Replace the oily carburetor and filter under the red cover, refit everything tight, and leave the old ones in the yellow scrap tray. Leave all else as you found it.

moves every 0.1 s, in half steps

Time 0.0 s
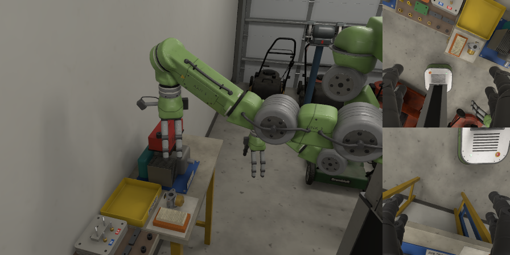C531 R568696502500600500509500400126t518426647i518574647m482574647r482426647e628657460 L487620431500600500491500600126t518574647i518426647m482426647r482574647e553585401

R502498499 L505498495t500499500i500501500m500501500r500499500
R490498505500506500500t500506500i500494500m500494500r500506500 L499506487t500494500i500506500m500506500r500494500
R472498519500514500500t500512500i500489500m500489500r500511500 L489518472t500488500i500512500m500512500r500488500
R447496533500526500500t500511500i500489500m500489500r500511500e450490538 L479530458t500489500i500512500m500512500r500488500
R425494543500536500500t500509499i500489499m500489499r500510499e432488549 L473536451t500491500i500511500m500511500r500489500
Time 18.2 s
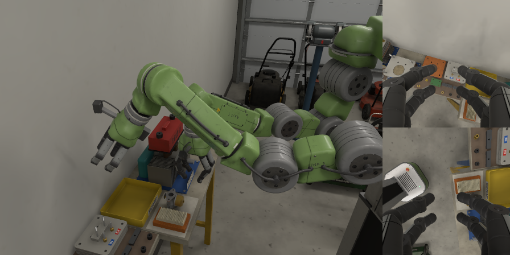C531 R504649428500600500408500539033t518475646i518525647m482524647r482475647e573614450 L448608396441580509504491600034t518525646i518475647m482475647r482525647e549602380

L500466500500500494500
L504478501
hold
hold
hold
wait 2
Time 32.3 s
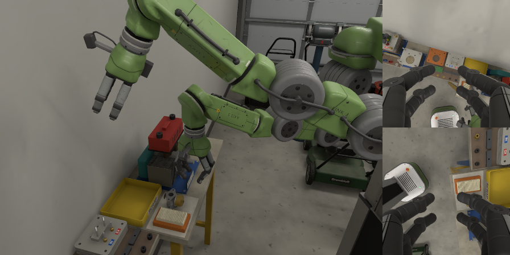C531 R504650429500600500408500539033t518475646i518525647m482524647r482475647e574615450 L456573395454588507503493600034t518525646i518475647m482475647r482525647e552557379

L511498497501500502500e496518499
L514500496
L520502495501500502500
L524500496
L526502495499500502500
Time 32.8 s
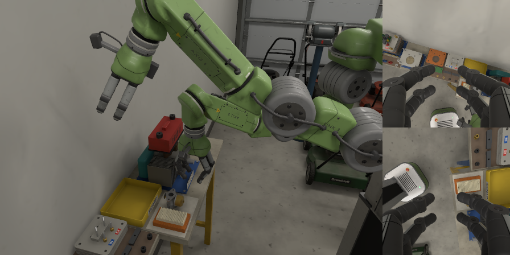C531 R504650428500600500408500539033t518475646i518525647m482524647r482475647e573615450 L459573394452587508503492600034t518525646i518475647m482475647r482525647e550566380

L526500497499500502500
L524502496
L520500497
L513500498500500500500
hold
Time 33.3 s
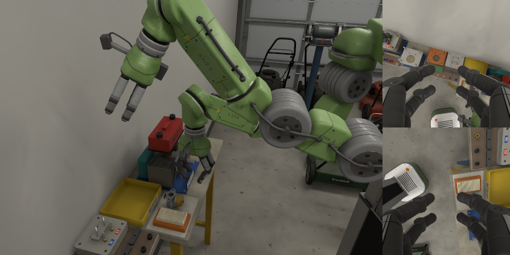C531 R504650429500600500408500539033t518475646i518525647m482524647r482475647e573615450 L463573394451587508503493600034t518525646i518475647m482475647r482525647e550572380

hold
hold
hold
L506498500
L506496500
L507494498
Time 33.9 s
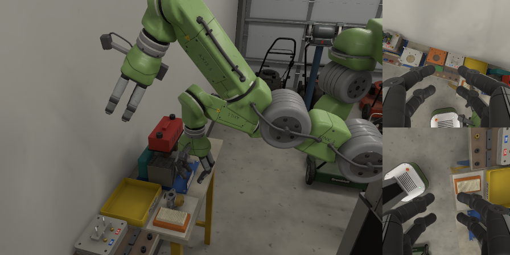C531 R504650429500600500408500539033t518475646i518525647m482524647r482475647e574615450 L463573394451587508503493600034t518525646i518475647m482475647r482525647e550572380

hold
hold
L509502498
L518518497501500498500
L527538493500500494500
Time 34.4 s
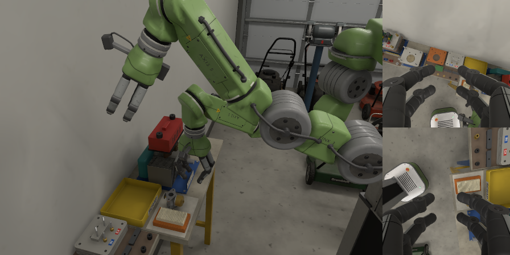C531 R504650429500600500408500539033t518475646i518525647m482524647r482475647e573615450 L464574393451587508503492600034t518525646i518475647m482475647r482525647e550574380

L539564486498500487500
L551580481497500482500
L559592482497500480500e548540487
L561594482497500480500e561530484
L564598481495500480500
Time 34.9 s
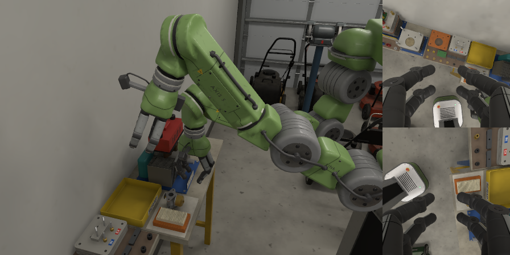C531 R504650428500600500408500539033t518475646i518525647m482524647r482475647e573615450 L476595389463593506502494600034t518525646i518475647m482475647r482525647e558587377

L562596480495500480500e551534488
L561594484497500480500e553524488
L560594488497500480500e550526492
L560594492495500480500e541536495
L560594494495500480500
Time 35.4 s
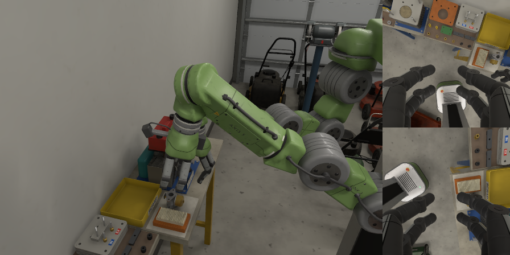C531 R504650428500600500408500539033t518475646i518525647m482524647r482475647e573615450 L490617386477597504501496600034t518525646i518475647m482475647r482525647e572596375

L561594497497500480500
L561592497497500480500
L559590496497500480500
L555586497497500480500
L544568498498500485500
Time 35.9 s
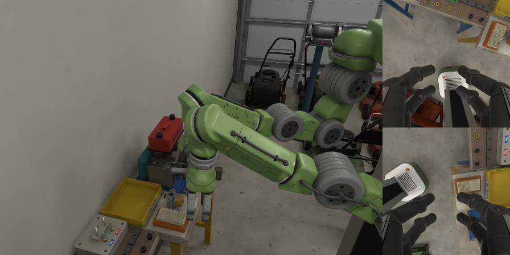C531 R504650428500600500408500539033t518475646i518525647m482524647r482475647e573615450 L506642385493600501501499600034t518525646i518475647m482475647r482525647e582608374

L532546499499500489500
L517522499
hold
hold
L502498501
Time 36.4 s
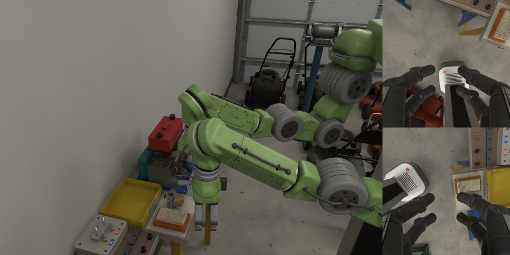C531 R504650428500600500408500539033t518475646i518525647m482524647r482475647e573615450 L511650384500600501501499600034t518525646i518475647m482475647r482525647e584611373

hold
L502500501
hold
L500498500
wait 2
L504500501
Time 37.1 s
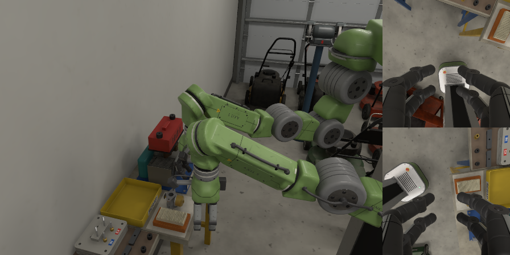C531 R504650428500600500408500539033t518475646i518525647m482524647r482475647e573615450 L511650384500600501501499600034t518525646i518475647m482475647r482525647e584611373

B501498498
B505491494
B512482487
L498500508498500499500 B518471479
B523462472
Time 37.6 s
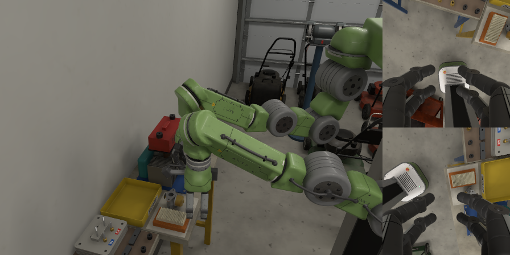C531 R500649441500600501410499543033t518475646i518525647m482524647r482475647e569615458 L504650397500600501505499600034t518525646i518475647m482475647r482525647e577611382

L494502515 B528454466
B532448462
B534443459
B535441457
B535441456
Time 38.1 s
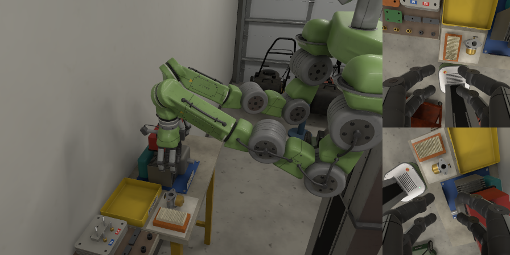C531 R485650491500600500417500555033t518475646i518525647m482524647r482475647e558615494 L483650446500600500519500598034t518525646i518475647m482475647r482525647e555611418

B534441457
B533444459
B531449462
B527455467
B523462473
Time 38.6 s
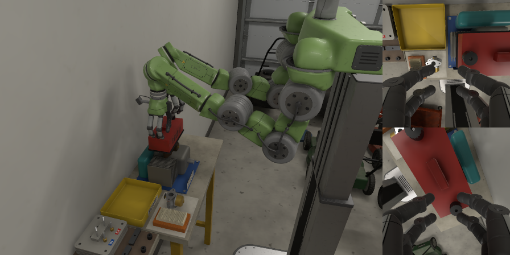C531 R479650539500600500425500566033t518475646i518525647m482524647r482475647e552615533 L471650495500600500533500595034t518525646i518475647m482475647r482525647e538611457

B518471479
B512481485
B505491493
hold
hold
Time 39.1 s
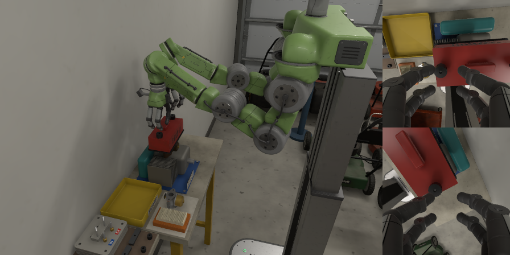C531 R479650550500600500427500569033t518475646i518525647m482524647r482475647e551615545 L470650507500600500536500593034t518525646i518475647m482475647r482525647e534611470

hold
hold
hold
hold
hold
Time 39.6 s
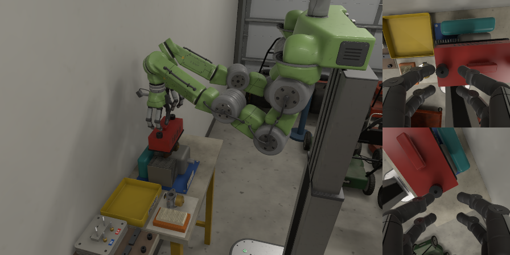C531 R479650550500600500427500569033t518475646i518525647m482524647r482475647e551615545 L469650507500600500536500593034t518525646i518475647m482475647r482525647e534611470

hold
hold
hold
R514512487 L513512485
R524524482 L521524477
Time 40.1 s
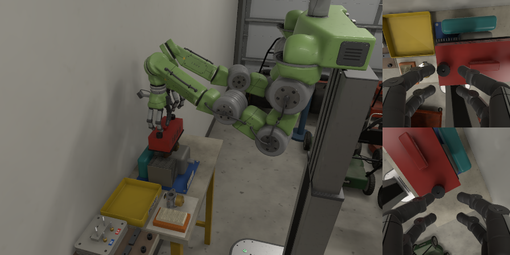C531 R479651549500600500427500569033t518475646i518525647m482525647r482475647e552616545 L470651505500600500536500593034t518525646i518475647m482475647r482525647e535612470

R524534482500498500500e512516495 L523532477e516538486
R518532488 L517532484
R510534493 L510534493
R503528497t500502500i500497500m500497500r500503500 L502530499t500498500i500503500m500503500r500497500
R500520500t500508500i500491500m500491500r500509500 L500520500t500492500i500509500m500509500r500491500
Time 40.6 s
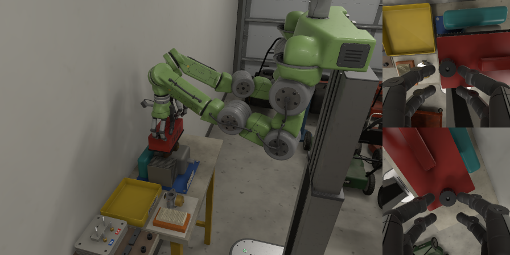C531 R483659546500600500427500568033t518476646i518524647m482524647r482476647e556622544 L473660502500600500536500593033t518524646i518475647m482475647r482525647e538620467

Rt500504500i500497499m500497499r500503499 L500506500500498500500t500496500i500503500m500503500r500497500
Rt500505498i500491497m500491497r500509497 L502500499t500495499i500508498m500508498r500492498
Rt500509496i500484494m500485494r500515494 Lt500490496i500514494m500514494r500486494
Rt500515494i500476490m500477491r500522491 Lt500489496i500516494m500516494r500484494
Lt500492497i500510496m500507497r500493497
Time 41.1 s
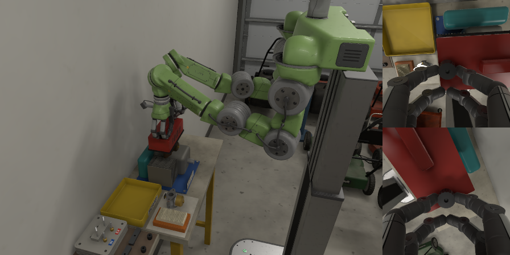C531 R483660546500600500427500568019t518483645i518517646m482506641r482494641e556623544 L473661502500600500535500594021t518519646i518483646m482493642r482507642e538621467

Rt500515495i500476490m500488495r500512495 Lt500489496i500513495m500504499r500496499
Lt500487496i500516495m500505499r500495499
Lt500486495i500518493m500507497r500493497
Ri500475489 Lt500484494i500520492m500509496r500491496
Lt500483493i500523490m500511495r500489495
hold
R505496497 Lm500510495r500490495
R507496498 Li500522490
hold
R505496497
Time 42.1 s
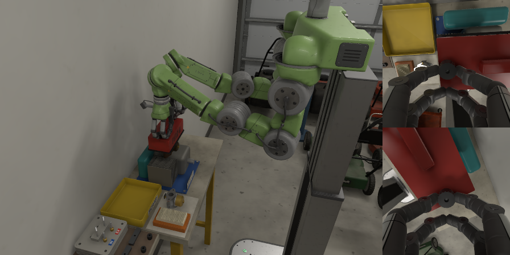C531 R483660546500600500427500568018t518484646i518518646m482505642r482494642e556623544 L473661502500600500535500594020t518519646i518483646m482494642r482506642e538621467

hold
hold
R499496502500452500500 L504498507500452500500
R494496507500402500500 L506496516500404500500
R490496507500378500500 L503496520500380500500e489506516
R486496504499378502500e493482502 L499496518500378500500e490492512
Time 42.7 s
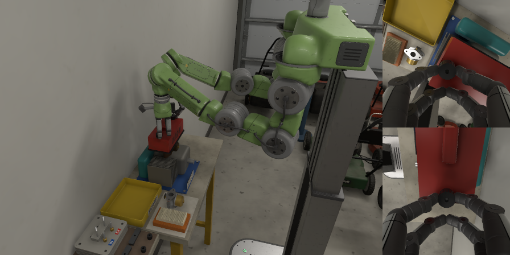C531 R481660547500600501401500510018t519484646i518518646m482505642r482494642e555619544 L473661506501600500472500596020t518519646i518483646m482494642r482506642e537623469

R486496498499376502500e487476502 L496498515500376500500
R485496494500376500500e484480499 L492498514499376502500
R486496490500376500500 L487498509499376502500
R489496487500376500500 L486496506500378500500
R492496483500376500500 L485496502500378500500
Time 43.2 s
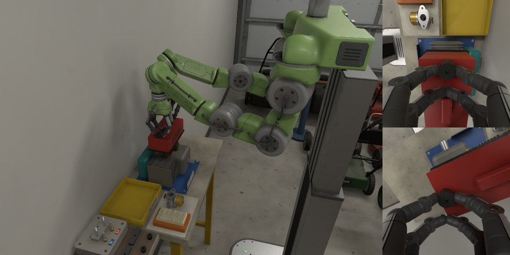C531 R477660546500600500437500422018t519483646i518518646m482505642r482494642e553614544 L470661509500600500404500530020t518519646i518483646m482494642r482506642e533625472

R495496480500376500500 L485496496500376500500
R500496479500378500500e487514494 L486496492500376500500e490470497
R504496480500378500500 L487498488500378500500
R510496480500378500500 L490498485501378502500
R512496481500378500500 L493496481500376500500
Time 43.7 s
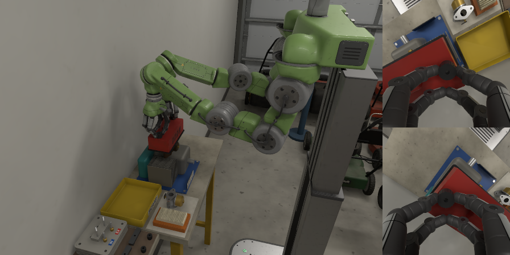C531 R476660541500600500550500413018t519483646i518517646m482505642r482494642e553613542 L465661507500600500438500422019t518518646i518483646m482494642r482506642e530624472

R516496482500376500500 L498498479500376500500
R519496485500376500500e503526497 L500498477500376500500e501478490
R522496490500376500500e502540499 L507496477500376500500
R523496492500378500500 L510498478500378500500
R524496496500378500500 L514498481500378500500
